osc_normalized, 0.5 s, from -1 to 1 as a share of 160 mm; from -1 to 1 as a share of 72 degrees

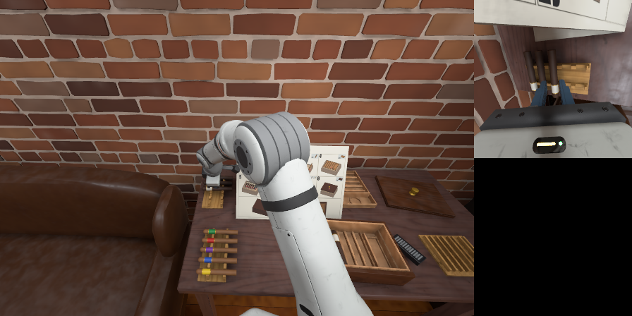R 544 429 87, 33 9 -94, -91 -25 -34, 25. Base. Camera 6 175 707, 74 22 -64, 29 -96 0

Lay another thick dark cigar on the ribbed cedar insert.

[0.017, 0.005, -0.034, -0.002, 0.003, -0.001, 0.55, 0.000, 0.000, 0.000]
